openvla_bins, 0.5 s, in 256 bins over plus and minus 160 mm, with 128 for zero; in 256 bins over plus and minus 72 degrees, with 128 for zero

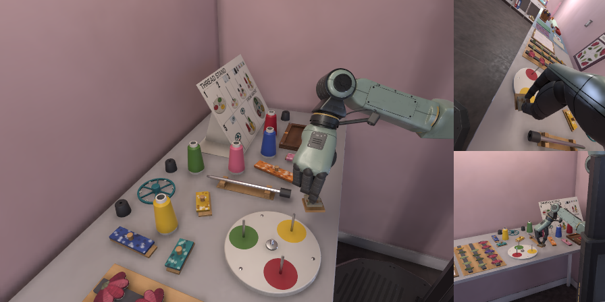R 214 106 640, 4 84 55, -53 48 -70, 2, tips 20 40 148, 22 69 150, 8 53 78, -14 50 70. Base. Camera 1363, -3 -84 -55

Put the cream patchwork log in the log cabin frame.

94 109 153 130 187 167 0 128 128 128 128 128 128 128 128 128 128 128 128 128 128 128
